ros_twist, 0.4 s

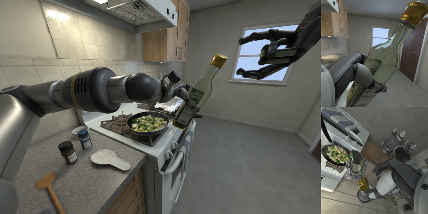R 547 2 456, -1 99 -14, -25 -14 -96, 53, tips 13 7 104, 20 72 105, 5 72 105, -8 34 55, -18 33 50. L 588 97 323, 38 -71 -60, -91 -18 -36, 60, tips 13 -2 106, 17 -79 107, 3 -71 106, -10 -75 102, -24 -75 92. Head 28 22. Camera 223 44 441, 82 43 -37, 47 -88 0

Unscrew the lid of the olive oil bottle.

right_twist: {linear: {x: -0.039, y: -0.017, z: -0.025}, angular: {x: -0.46, y: 1.27, z: -1.17}}
right_gripper: {position: 0.053}
right_thumb: {thumb_x: 0.000, thumb_y: 0.000, thumb_z: 0.000}
right_index: {index_x: 0.000, index_y: 0.000, index_z: 0.000}
right_middle: {middle_x: 0.000, middle_y: 0.000, middle_z: 0.000}
right_ring: {ring_x: 0.000, ring_y: 0.000, ring_z: 0.000}
right_little: {little_x: 0.000, little_y: 0.000, little_z: 0.000}
left_twist: {linear: {x: 0.017, y: -0.003, z: -0.021}, angular: {x: 0.31, y: -0.22, z: 0.00}}
left_gripper: {position: 0.044}
left_thumb: {thumb_x: 0.000, thumb_y: 0.000, thumb_z: 0.000}
left_index: {index_x: 0.000, index_y: 0.000, index_z: 0.000}
left_middle: {middle_x: 0.000, middle_y: 0.000, middle_z: 0.000}
left_ring: {ring_x: 0.000, ring_y: 0.003, ring_z: 0.000}
left_little: {little_x: 0.000, little_y: 0.000, little_z: 0.000}
head: {pan: 0.00, tilt: 0.00}
